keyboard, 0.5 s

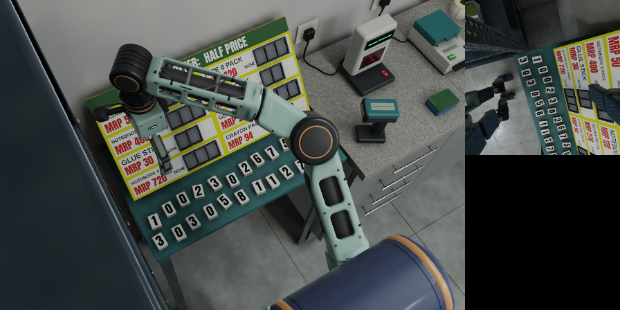R -170 945 542, 0 100 0, -50 0 86, 138. Base. Camera 1334, 1 87 48, 100 -2 0

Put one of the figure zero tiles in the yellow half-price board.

> f50
